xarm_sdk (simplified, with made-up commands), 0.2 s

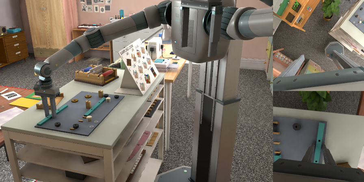R 756 -315 20, 0 0 -100, 66 -75 0, 35. L 384 420 495, 0 0 -100, 0 -100 0, 128. Base. Camera 923 1087 698, -41 -83 -38, -89 45 -2
right.set_servo_cartesian([755.9, -314.9, 19.7, 180.0, 0.0, 41.7])
right.set_gripper_position(232)
left.set_servo_cartesian([384.4, 420.3, 494.9, 179.7, -0.2, 0.0])
left.set_gripper_position(850)
base.move(0.0, 0.0, 0.0)

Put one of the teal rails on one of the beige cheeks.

right.set_servo_cartesian([756.2, -314.6, 18.9, 179.9, 0.0, 41.7])
left.set_servo_cartesian([384.3, 420.4, 494.9, 179.7, -0.2, 0.0])
base.move(0.0, 0.2, 0.0)
